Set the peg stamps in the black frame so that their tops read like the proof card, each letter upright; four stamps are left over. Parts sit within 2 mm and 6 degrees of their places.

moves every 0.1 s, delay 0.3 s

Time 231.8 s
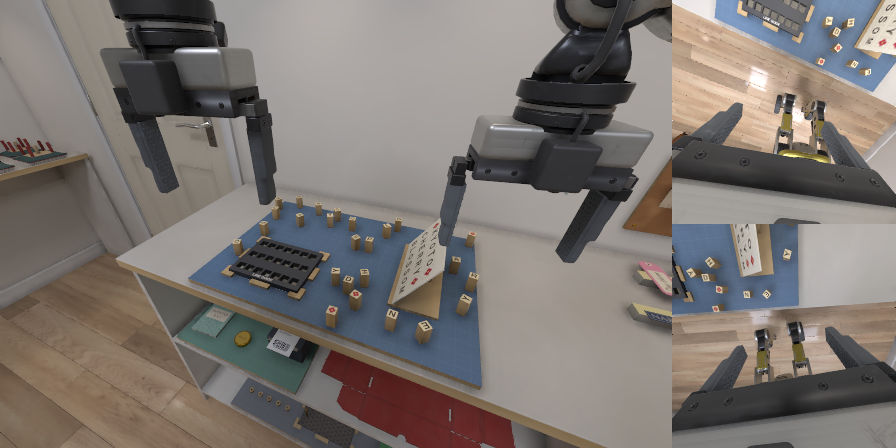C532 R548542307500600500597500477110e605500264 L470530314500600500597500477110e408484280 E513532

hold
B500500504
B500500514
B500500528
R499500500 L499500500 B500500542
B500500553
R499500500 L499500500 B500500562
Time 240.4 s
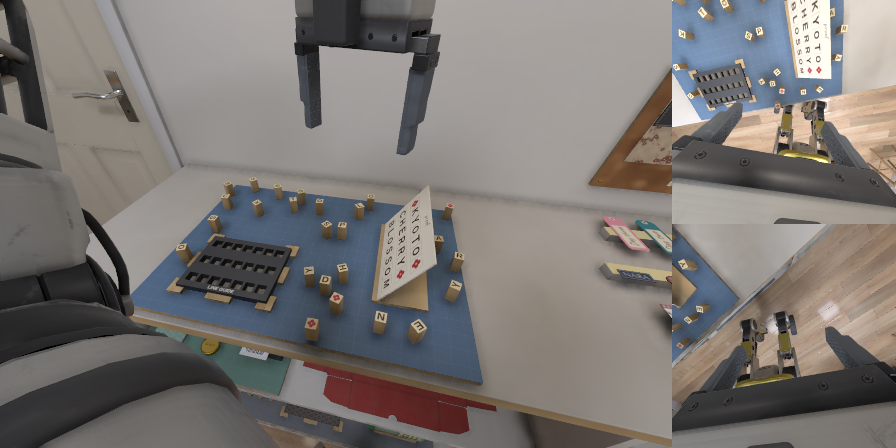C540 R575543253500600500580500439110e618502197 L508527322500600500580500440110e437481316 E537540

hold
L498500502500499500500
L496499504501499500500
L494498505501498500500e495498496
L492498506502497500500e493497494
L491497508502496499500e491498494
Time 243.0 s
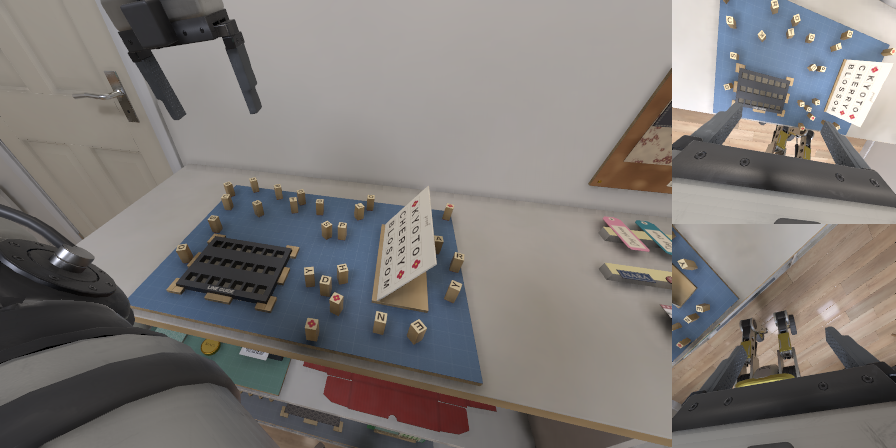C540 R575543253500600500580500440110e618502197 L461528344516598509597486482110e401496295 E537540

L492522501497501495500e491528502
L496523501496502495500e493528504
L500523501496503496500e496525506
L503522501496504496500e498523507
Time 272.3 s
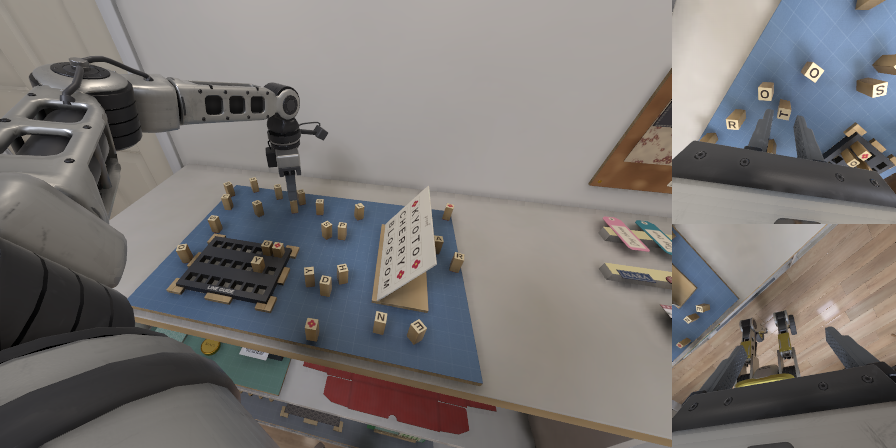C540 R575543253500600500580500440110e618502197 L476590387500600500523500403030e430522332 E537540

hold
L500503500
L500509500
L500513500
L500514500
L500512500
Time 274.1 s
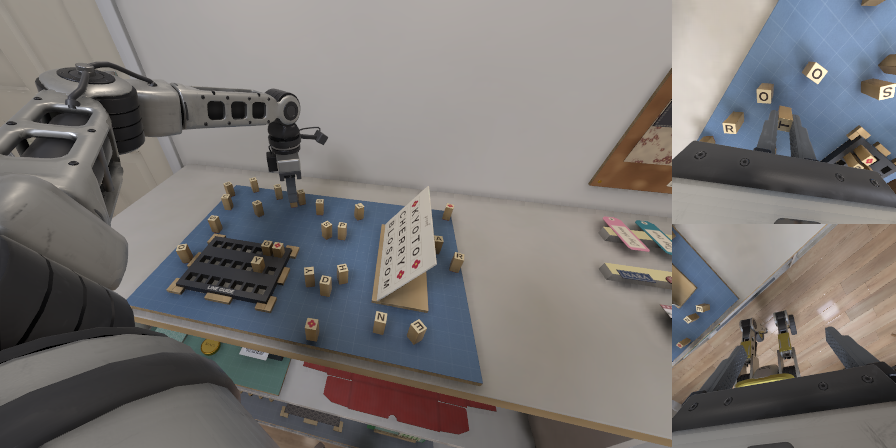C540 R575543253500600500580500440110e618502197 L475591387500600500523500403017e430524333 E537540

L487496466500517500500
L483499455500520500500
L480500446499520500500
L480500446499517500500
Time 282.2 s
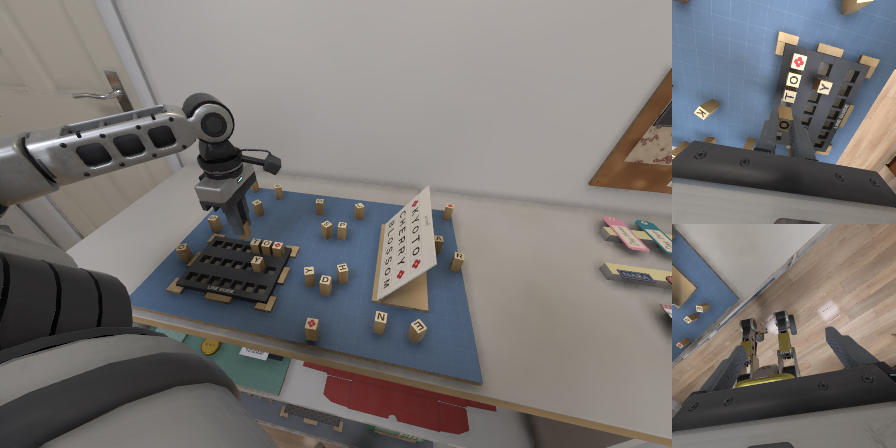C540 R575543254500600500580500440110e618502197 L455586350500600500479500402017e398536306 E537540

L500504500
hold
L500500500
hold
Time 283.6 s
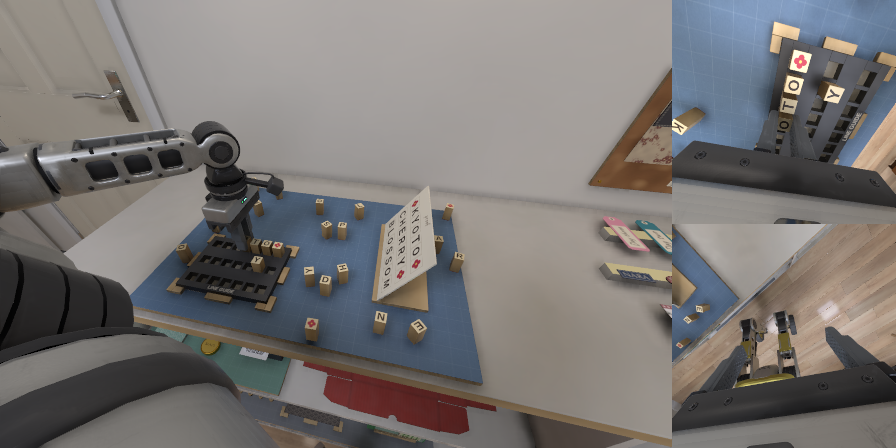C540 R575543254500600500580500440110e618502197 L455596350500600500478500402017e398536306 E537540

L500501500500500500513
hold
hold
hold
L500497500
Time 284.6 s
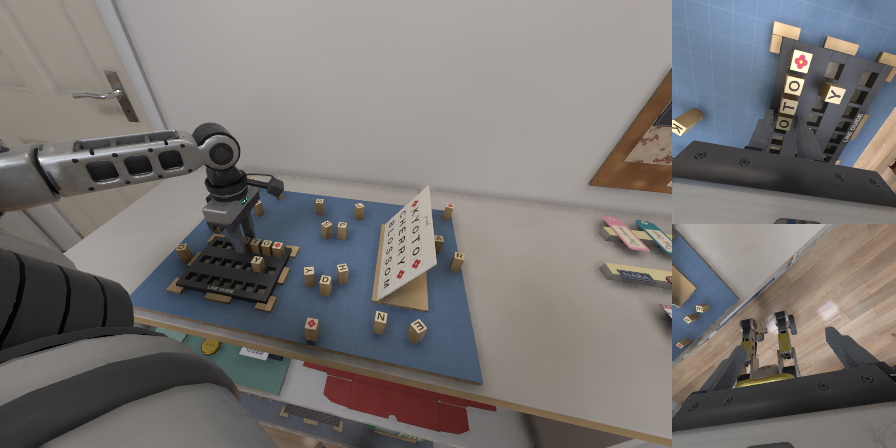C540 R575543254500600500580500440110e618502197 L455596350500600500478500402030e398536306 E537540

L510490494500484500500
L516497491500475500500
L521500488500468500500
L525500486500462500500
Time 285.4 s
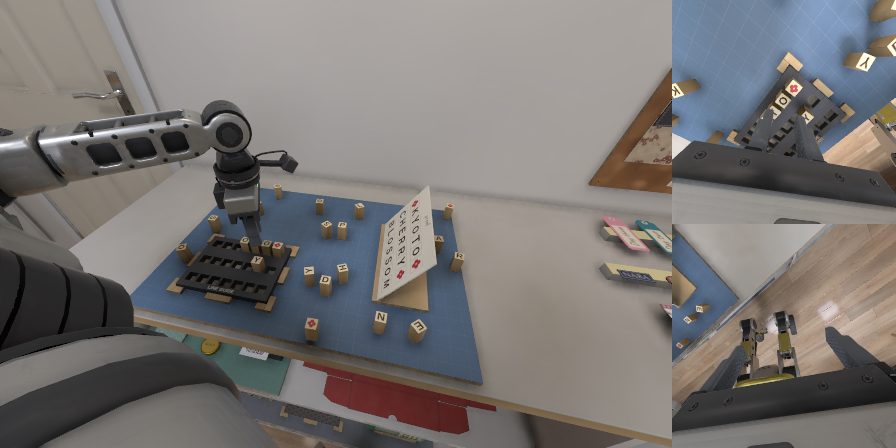C540 R575543254500600500580500440110e618502197 L465587344500600501530501405030e401532310 E537540

L527500485500457500500e519488517
L526500484500457500500e520486517
L524500486500460500500e520487516
L521501488500466499500e519489513
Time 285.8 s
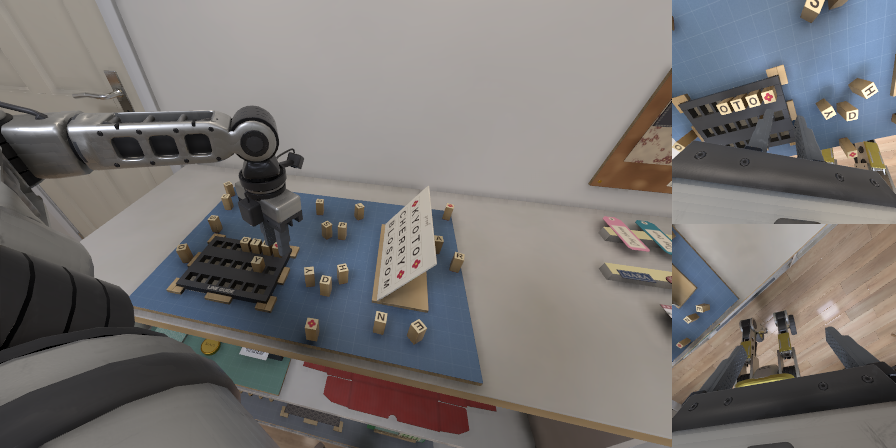C540 R575543254500600500580500440110e618502197 L477587337500600500581500441030e407529317 E537540

L517503491500474499500e514493510
L511507494500482499500
L506508496500490500500
L502506498500496500500
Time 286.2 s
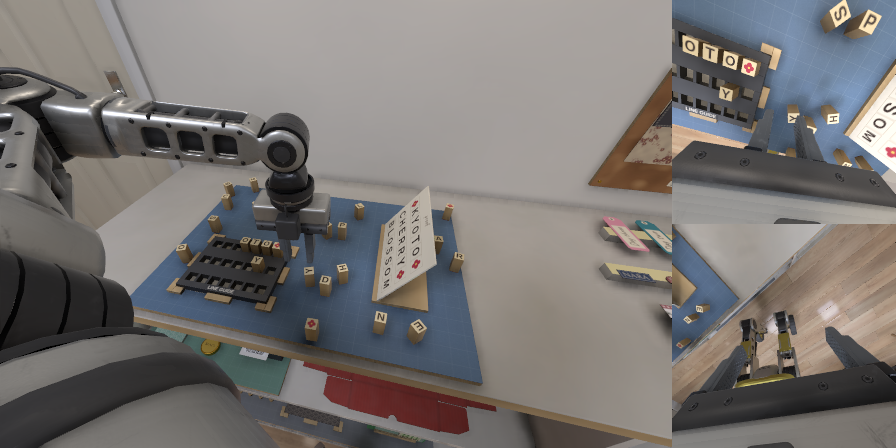C540 R575543254500600500580500440110e618502197 L487588331500600500600500495030e416523324 E537540

L500503500
hold
hold
L500500500
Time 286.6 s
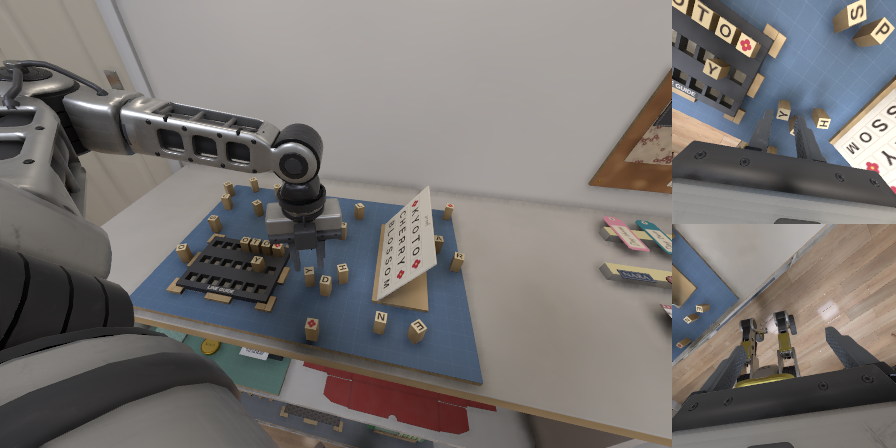C540 R575543253500600500580500440110e618502197 L491590329500600501599500513030e420522327 E537540

hold
L500503500
L499509499500501500500
L499513499
L500514500
L501511501
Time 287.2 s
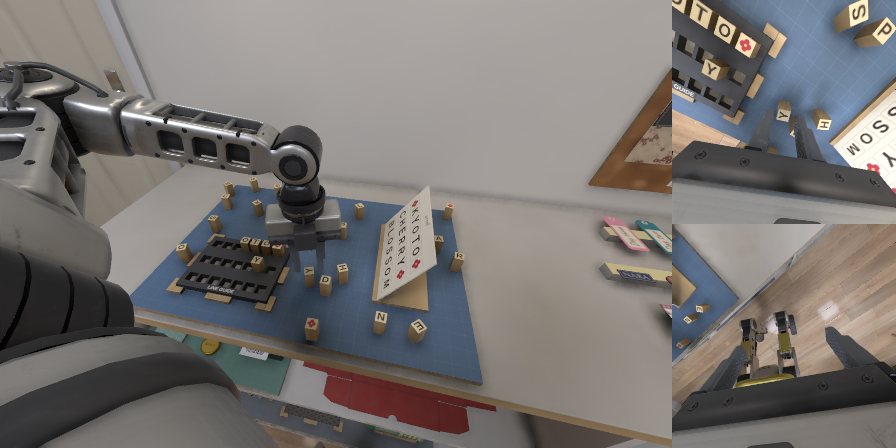C540 R575543254500600500580500440110e618502197 L490591329500600500599500513030e420523327 E537540

L500507500
L500504500500500500470
L500501500
hold
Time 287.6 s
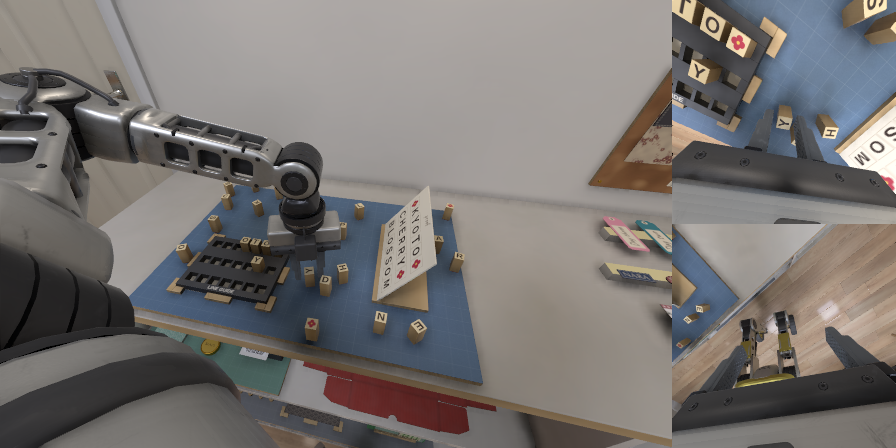C540 R575543253500600500580500440110e618502197 L490597329500600500599500513030e420524327 E537540

hold
L500496500
L500488500
L500480500
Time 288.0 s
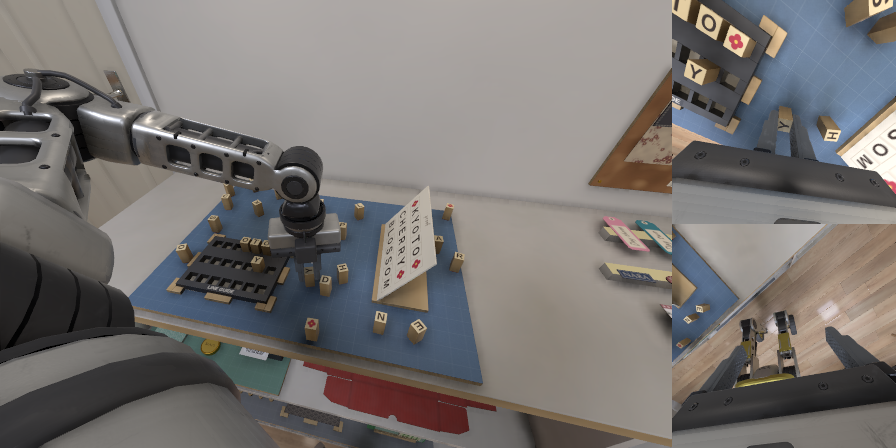C540 R575543254500600500580500440110e618502197 L490598329500600500599500513017e421524327 E537540

L500473500
L498474501499503500500
L494482503499508500500
L488490506500515500500
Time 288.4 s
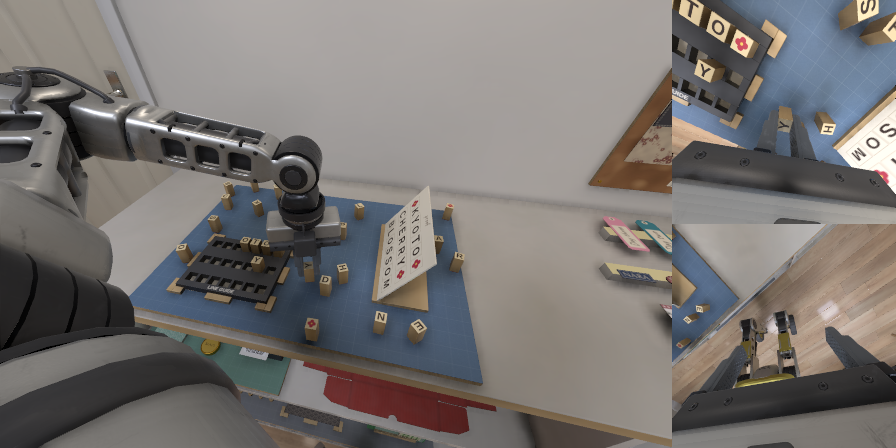C540 R575543254500600500580500440110e618502197 L490593329500600501599500513017e420523327 E537540

L481496510500524500500
L476499513500532500500
L472501515501538501500
L470501516501541501500
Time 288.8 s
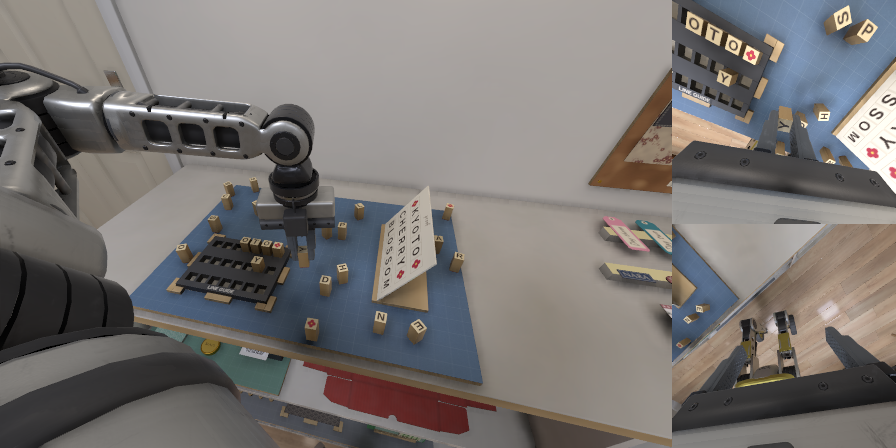C540 R575543254500600500580500440110e618502197 L488584330500600500600500500017e416523324 E537540

L469500517500542500500
L469500517500542500500
L469500517500542501500
L469500517501542501500e489513482
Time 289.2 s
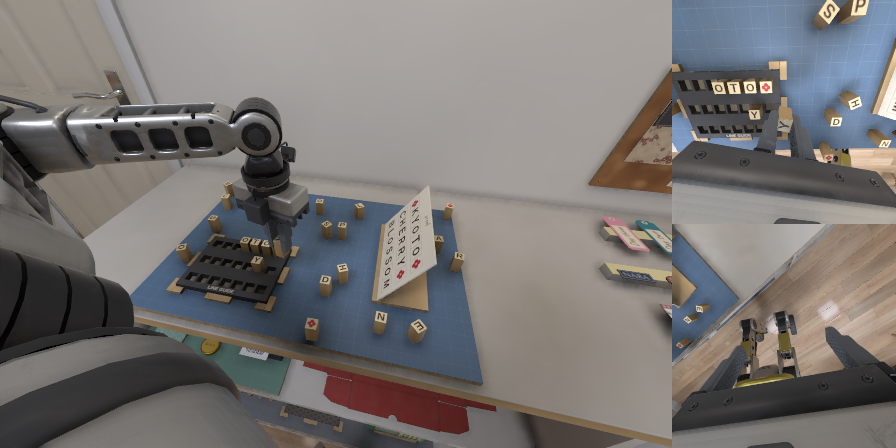C540 R575543254500600500580500440110e618502197 L476584337500600500585500448017e406529316 E537540

L469500516500542500500
L472500515500540500500
L475500513501535501500
L481502510501527500500
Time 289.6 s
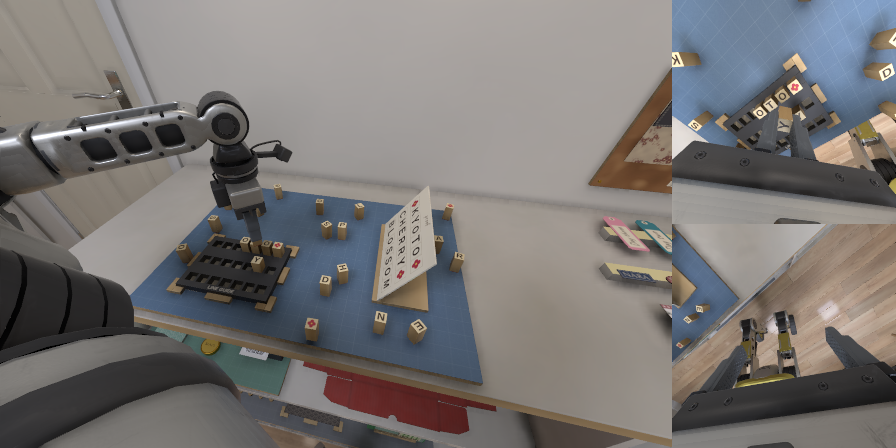C540 R575543254500600500580500440110e618502197 L462584344500600500538500408017e400534308 E537540

L487507507500518500500
L493513504500510501500
L498519501
L500519500
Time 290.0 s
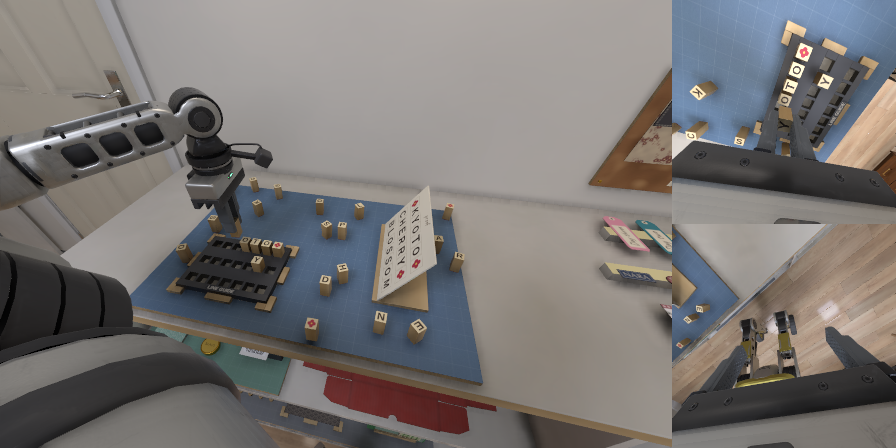C540 R575543254500600500580500440110e618502197 L451584350500600500487500401017e397537303 E537540

L500512501
L500505500
hold
L500501500
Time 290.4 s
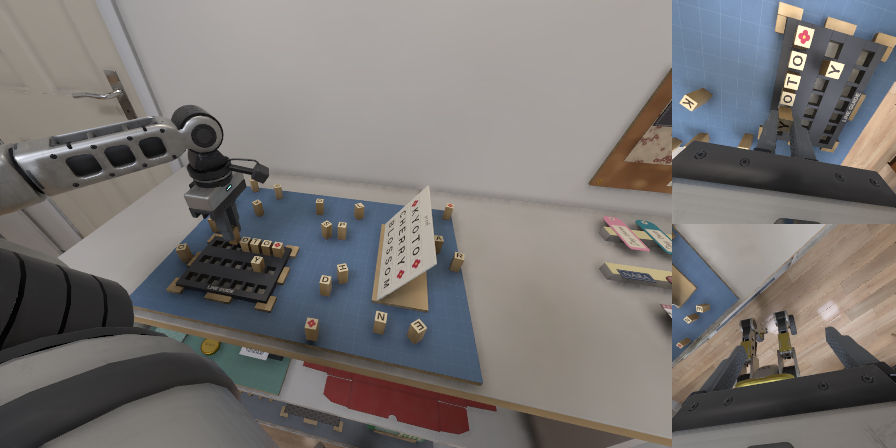C540 R575543254500600500580500440110e618502197 L449591351499600500478500402017e396537302 E537540

hold
L500500500
hold
hold
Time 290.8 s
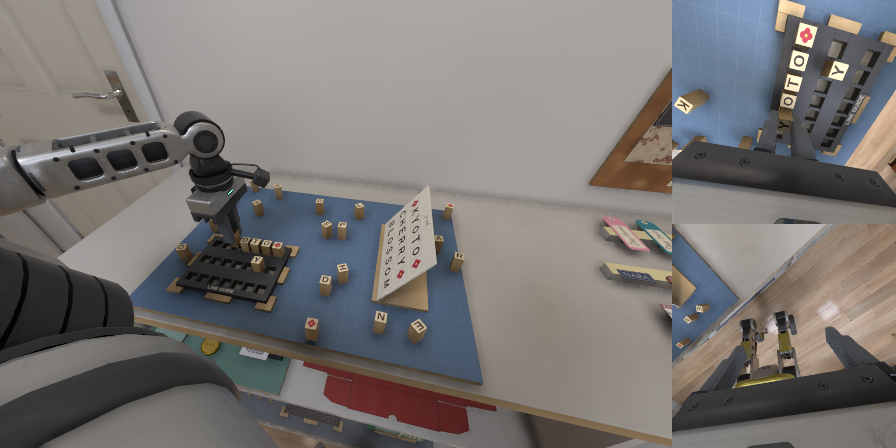C540 R575543254500600500580500440110e618502197 L449593351500600500479500402017e396537302 E537540

L501501500
L501502500
L500505499
L500508499e500504499
L500510500
L500510500
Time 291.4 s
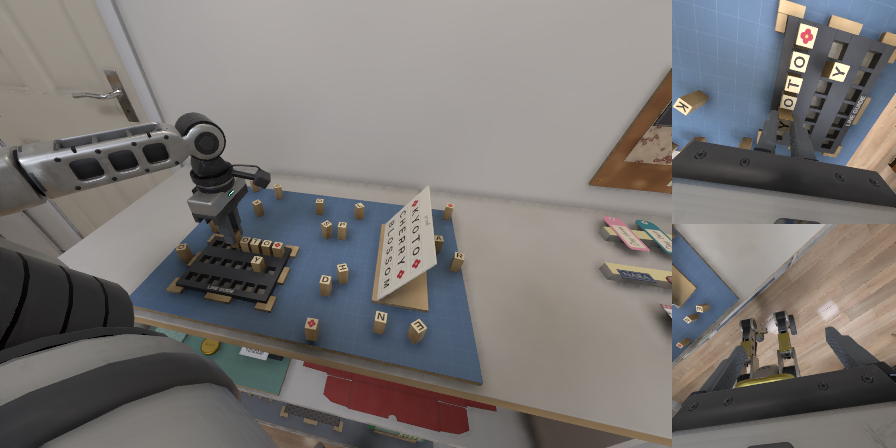C540 R575543254500600500580500440110e618502197 L449593351500600500479500402017e396537302 E537540

L500506500
hold
hold
L500500500500500499513
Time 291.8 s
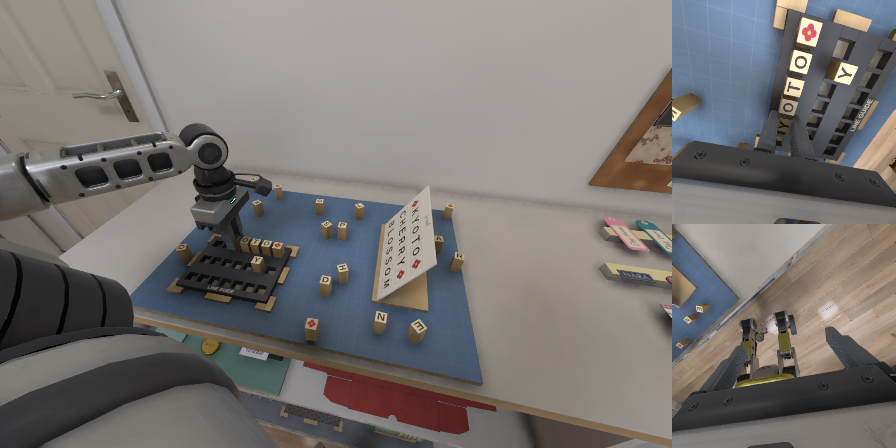C540 R575543254500600500580500440110e618502197 L449598351499600500479500402017e396538302 E537540

hold
L500500500500500500500
hold
hold
hold
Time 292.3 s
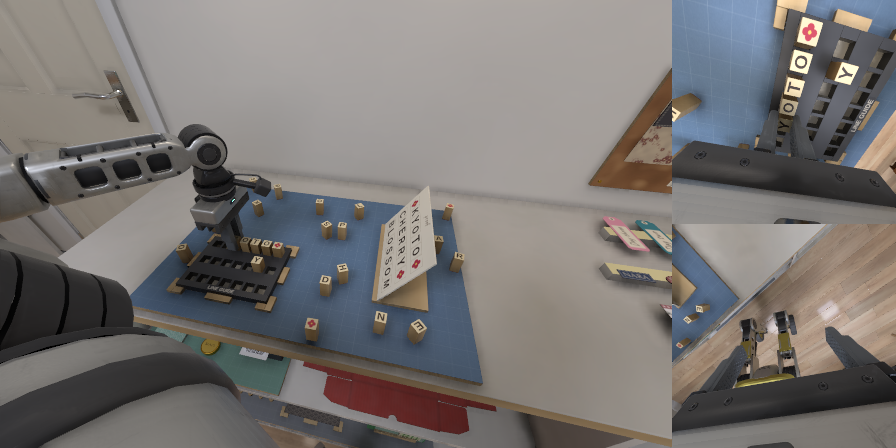C540 R575543254500600500580500440110e618502197 L449598351500600500479500402017e396538302 E537540

hold
L500495500
L500489500
L500482500
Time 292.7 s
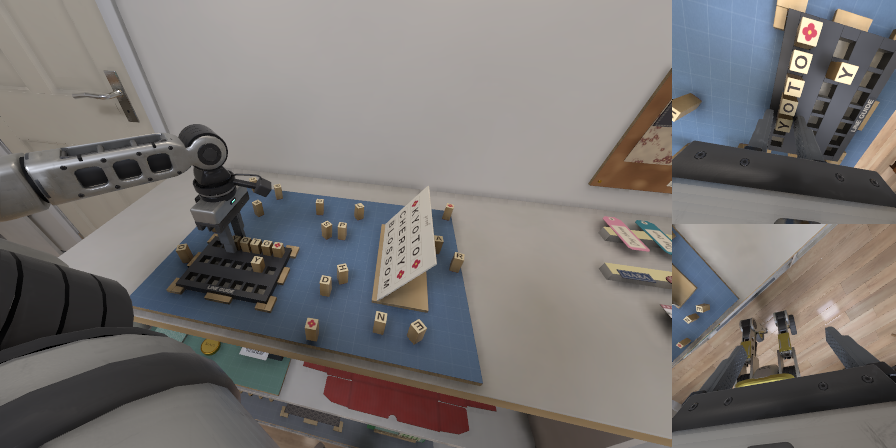C540 R575543254500600500580500440110e618502197 L449598351500600500479500402030e396538302 E537540

L500479500500499500500
L500482502500495500500
L501488505500489500500
L501494510500480500500
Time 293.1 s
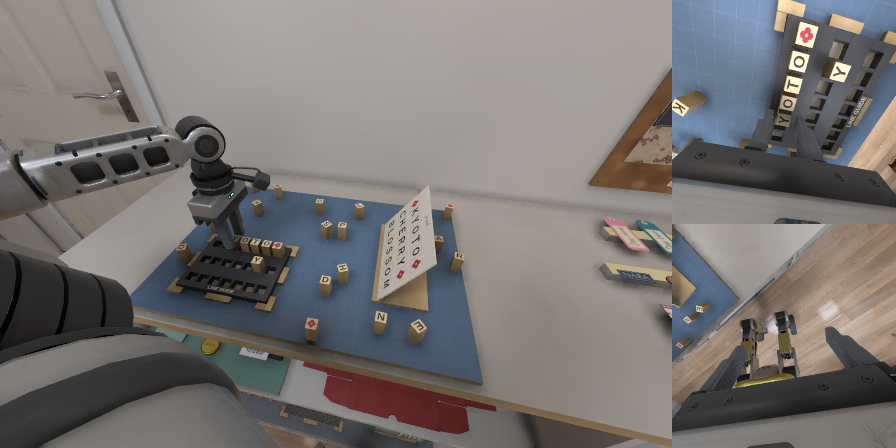C540 R575543254500600500580500440110e618502197 L449593351500600500479500402030e396538302 E537540

L502498513500471500500
L502500516500464500500
L502501518500461500500
L502500518500459500500
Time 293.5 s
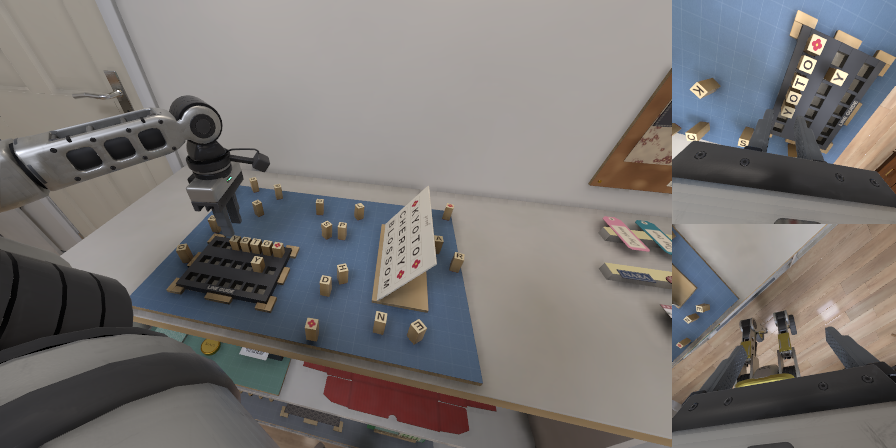C540 R575543254500600500580500440110e618502197 L450587353500600500496500400030e397537304 E537540

L502500518500458500500
L503500519500458500500
L503500519500458500500
L502500518500458500500
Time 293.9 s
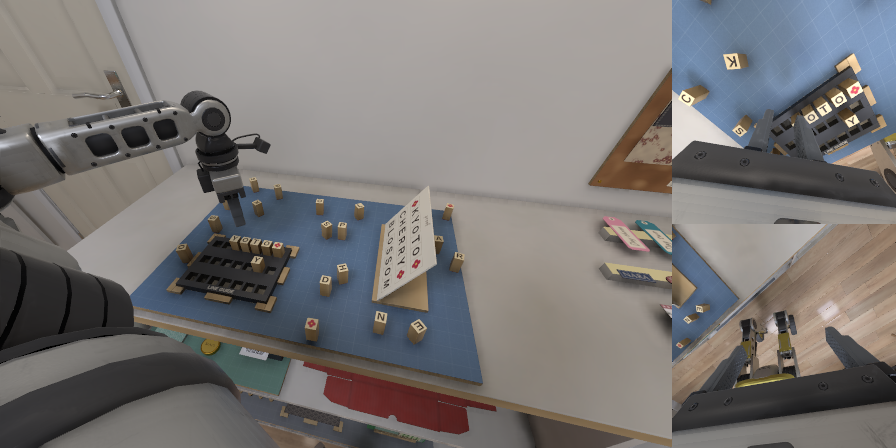C540 R575543254500600500580500440110e618502197 L450587361500600500552500414030e400533309 E537540

L502500518500458500500
L503500519500458500500
L503500519500458500500e512492511
L502500518501459500500e512491510
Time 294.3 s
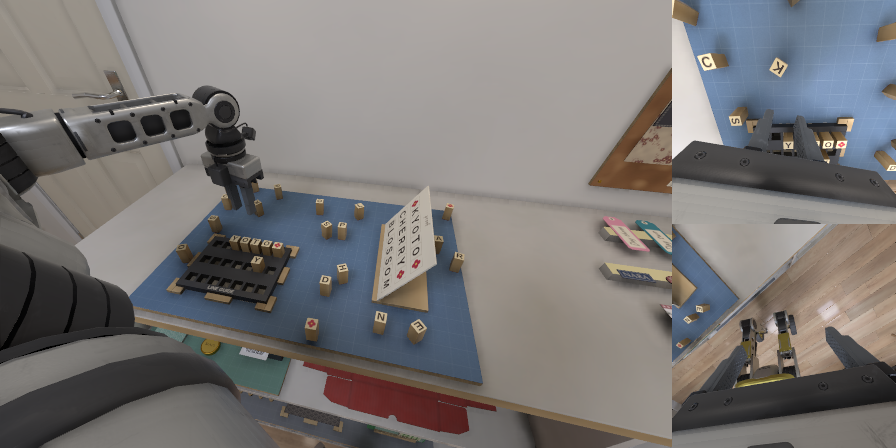C540 R575543254500600500580500440110e618502197 L451587369500600500593500463030e405530314 E537540

L502500518501460500500e512493510
L501500516500463500500e511493508
L502501513500469500500
L501505509500479500500
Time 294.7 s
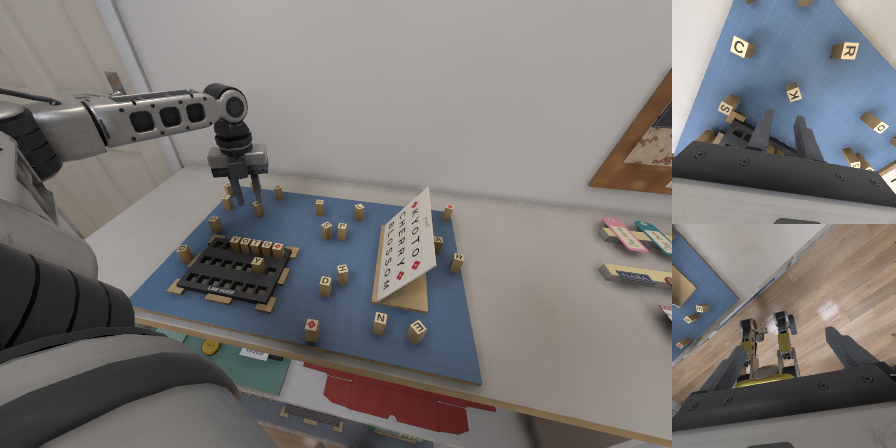C540 R575544254500600500580500440110e618502197 L453588377500600500597500525030e410528319 E537540

L500509506500487500500
L500508503
L501504501500498500500
hold
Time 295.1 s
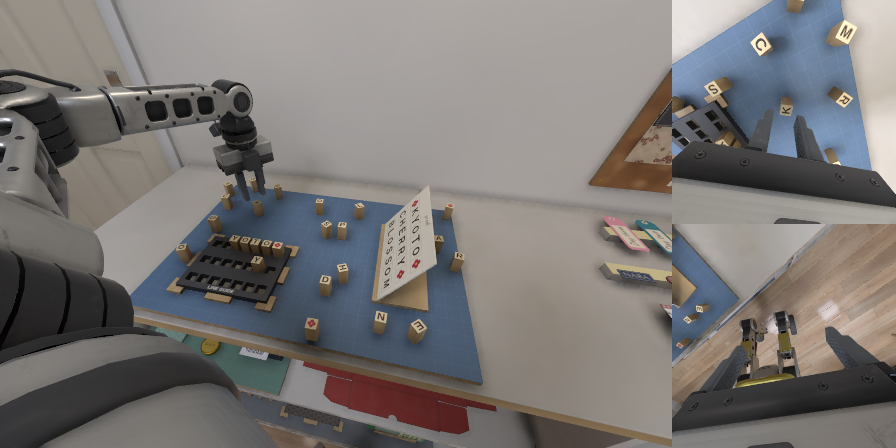C540 R575543254500600500580500440110e618502197 L453588383500600500577500564030e414525323 E537540

L500500500
hold
hold
L500506499501501500500
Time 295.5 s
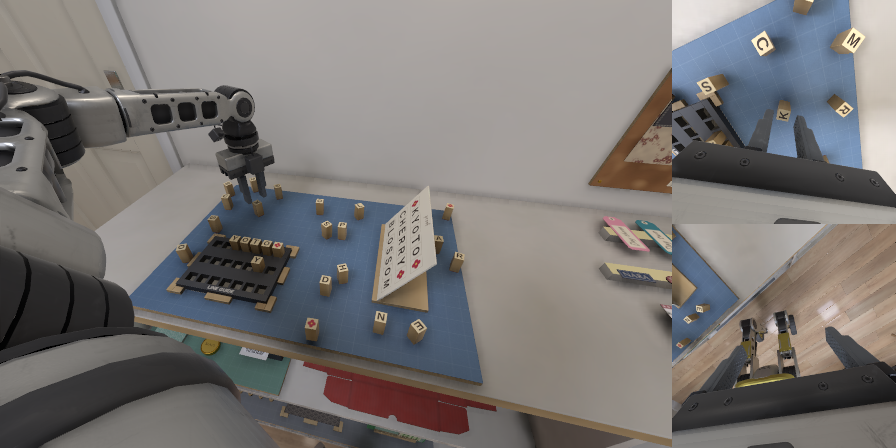C540 R575543254500600500580500440110e618502197 L453591384500600500571500570030e415525324 E537540

L500512499
L500514499500501500500
L500513500
L500510500
L500505500500500500470
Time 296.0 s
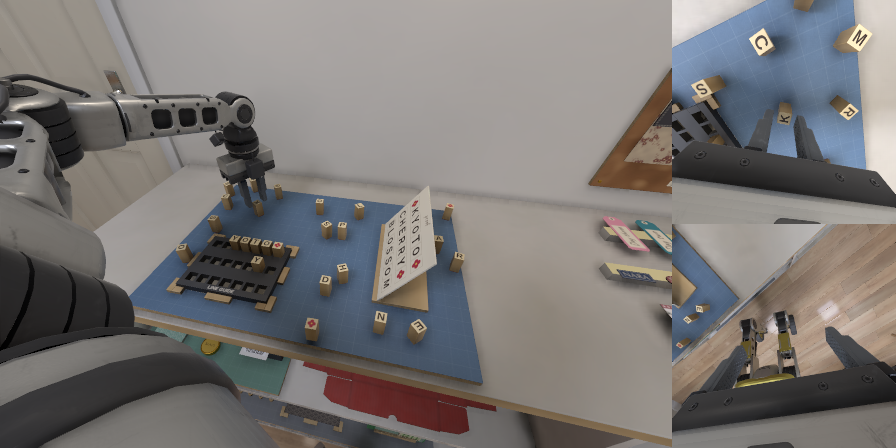C540 R575543254500600500580500440110e618502197 L453593384500600500572500570030e415525324 E537540

L500502500
hold
hold
L500499500
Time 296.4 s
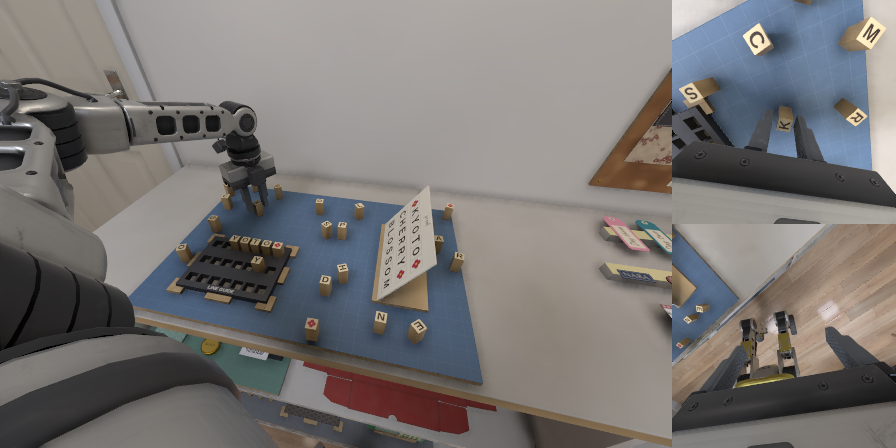C540 R575543254500600500580500440110e618502197 L453597383500600500572500569018e415526324 E537540

L500492500
L500484500
L500476500
L500473499500501500500
L499478498500505500500
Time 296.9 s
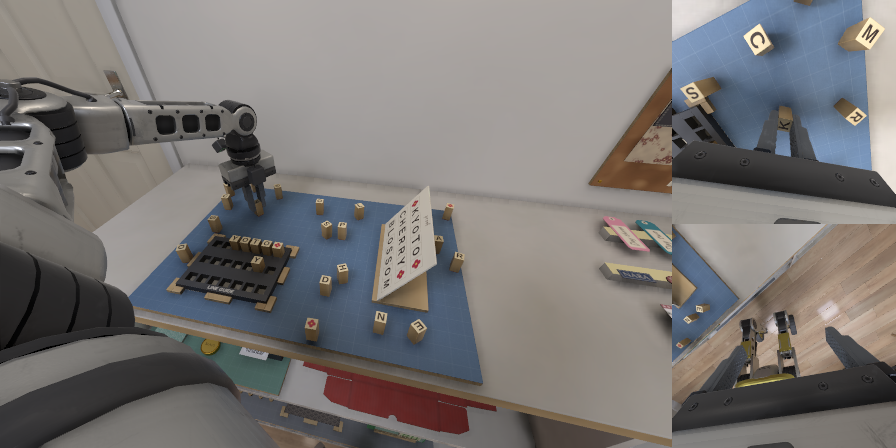C540 R575543253500600500580500440110e618502197 L453596383500600500572500569017e415526324 E537540

L498486495500511500500
L497493491499520500500
L496498488500529500500
L495500486500535500500
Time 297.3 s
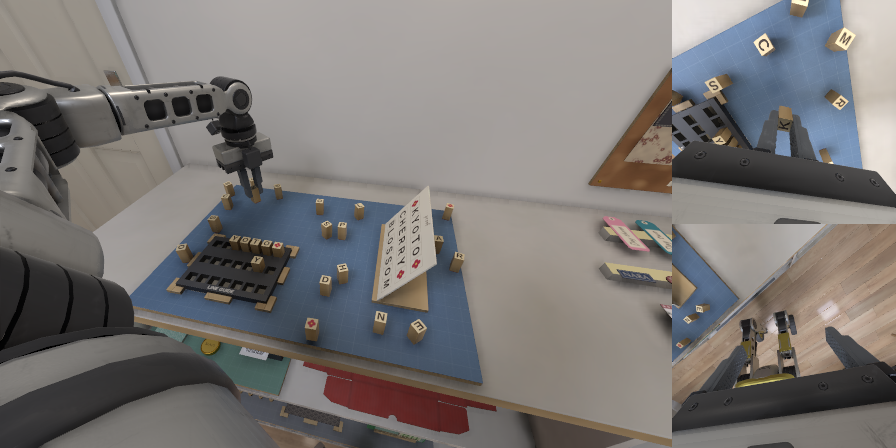C540 R575543254500600500580500440110e618502197 L453587383500600501573499568017e414525323 E537540

L495500483500539500500
L494500482500541501500
L494500482500542500500
L494500482499542500500
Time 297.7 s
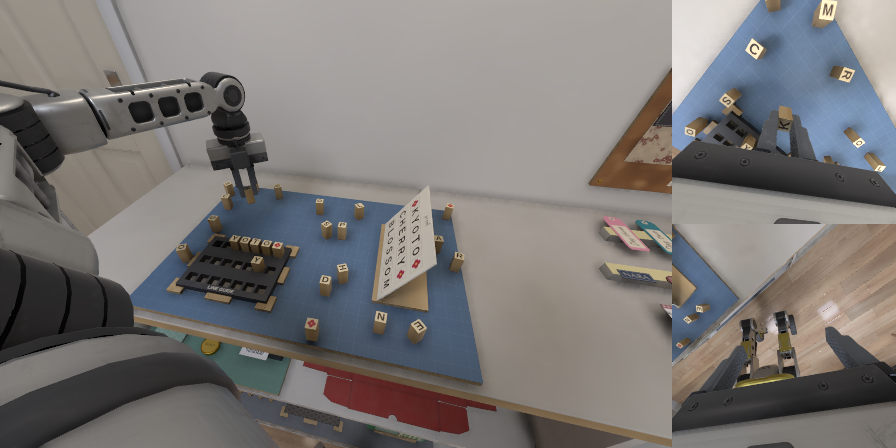C540 R575543254500600500580500440110e618502197 L452584378500600500595499532017e409527319 E537540

L495500483500542500500
L495500483500542500500
L494500483500541500500
L494501482500541500500e492510486
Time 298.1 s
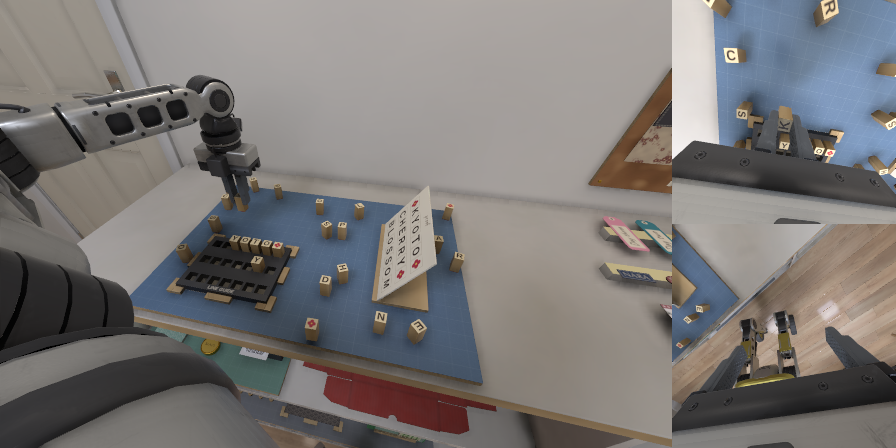C540 R575543254500600500580500440110e618502197 L449584370500600500595500469017e404530313 E537540

L494500482500542501500e491512486
L495500483500542500500
L495500483500541500500
L495500485500536500500
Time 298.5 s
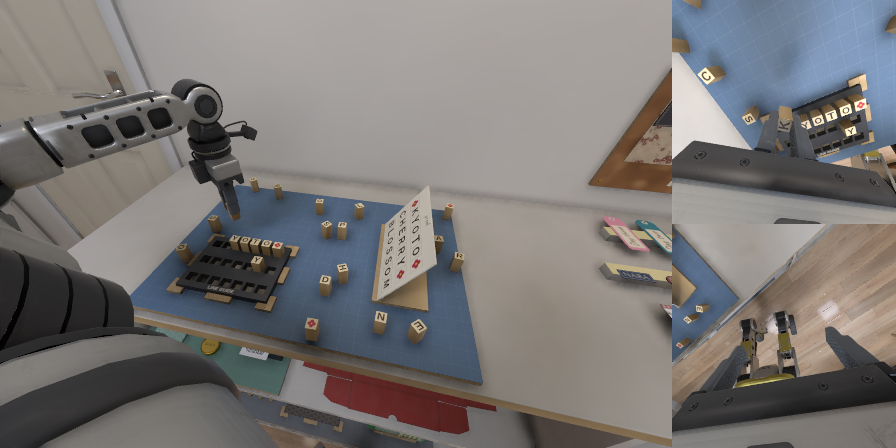C540 R575543254500600500580500440110e618502197 L446584362500600500558500419017e399534307 E537540

L496501487500530501500
L497505491499522500500
L498510495499513500500
L499517497500506500500
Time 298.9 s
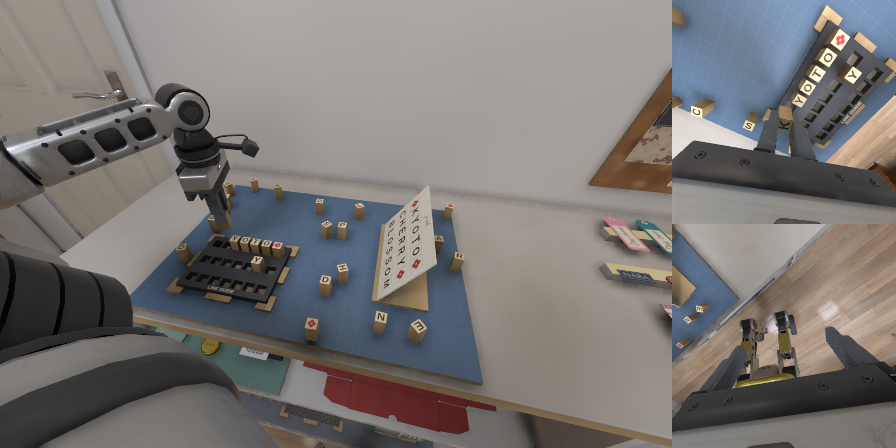C540 R575543254500600500580500440110e618502197 L444584355500600500502500400017e396538302 E537540

L500520499e499504497
L500515500
L500508501
hold
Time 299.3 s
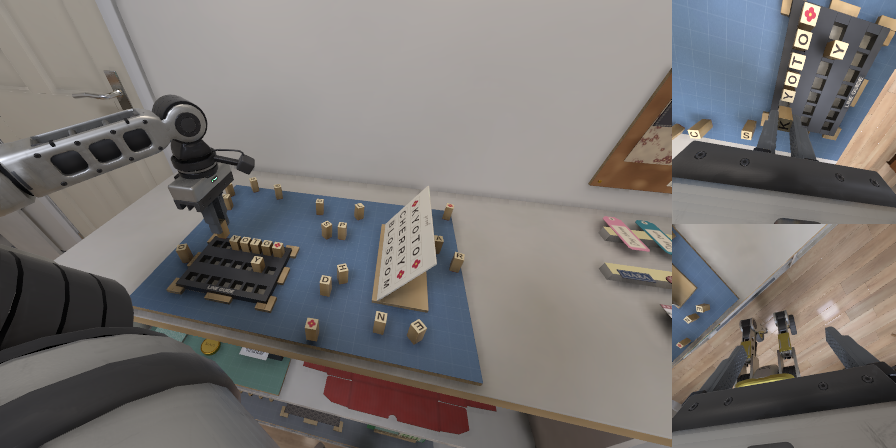C540 R575543254500600500580500440110e618502197 L443588352500600500479500402017e395538299 E537540

L500501500
hold
hold
L500501500
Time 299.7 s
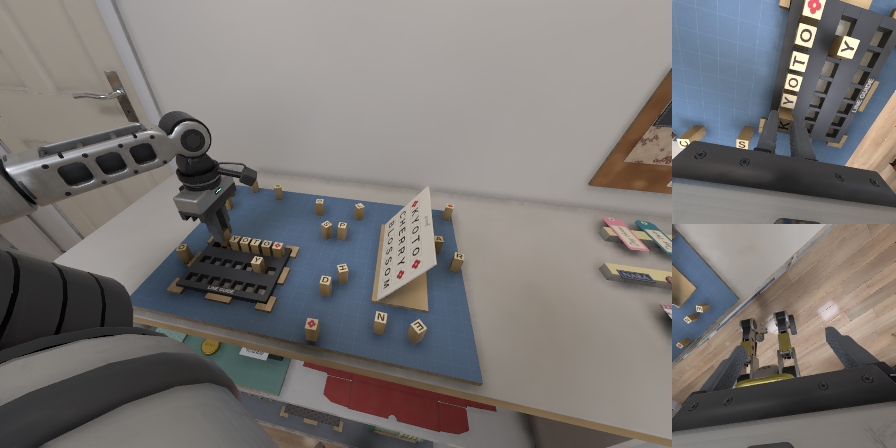C540 R575543254500600500580500440110e618502197 L443593352500600500479500402017e395539299 E537540

L500502500
L500505500
L500508500
L500510500
L500509500
